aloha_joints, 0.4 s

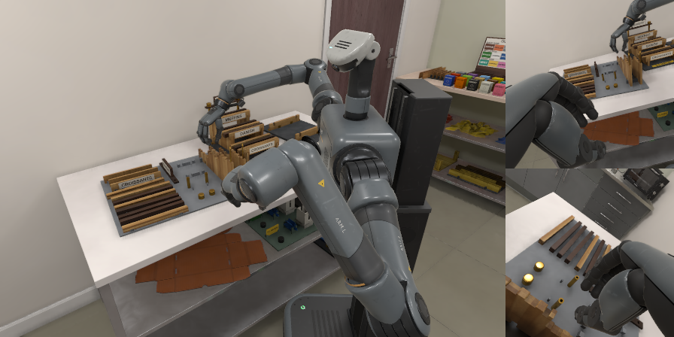R joints 43 108 -40 120 118 -44 -12, 527 -320 187, 1 8 -100, 80 60 5, 21, tips 17 28 124, 25 65 125, 6 66 125, -14 66 121. L joints -7 62 57 132 131 -98 10, 324 294 319, -18 -42 -89, -72 67 -17, 29, tips 17 -24 123, 26 -70 125, 6 -70 124, -15 -70 121. Torso joints 579. Base. Camera 285 898 728, 6 -87 -48, -100 -5 -3
[-0.124, 1.081, 0.989, 2.308, 2.283, -1.705, 0.173, 0.31, 0.017, -0.024, 0.123, 0.026, -0.070, 0.125, 0.006, -0.070, 0.124, -0.015, -0.070, 0.121, 0.748, 1.878, -0.706, 2.089, 2.056, -0.776, -0.212, 0.22, 0.017, 0.028, 0.124, 0.025, 0.065, 0.125, 0.006, 0.066, 0.125, -0.014, 0.066, 0.121, 0.579, 0.000, 0.000, 0.000]

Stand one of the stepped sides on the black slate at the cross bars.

[-0.124, 1.081, 0.987, 2.307, 2.282, -1.704, 0.172, 0.30, 0.017, -0.024, 0.123, 0.025, -0.069, 0.125, 0.006, -0.070, 0.124, -0.014, -0.071, 0.121, 0.707, 1.924, -0.733, 2.101, 2.087, -0.714, -0.255, 0.22, 0.017, 0.028, 0.124, 0.025, 0.066, 0.125, 0.006, 0.066, 0.124, -0.015, 0.065, 0.121, 0.579, 0.000, 0.000, 0.001]
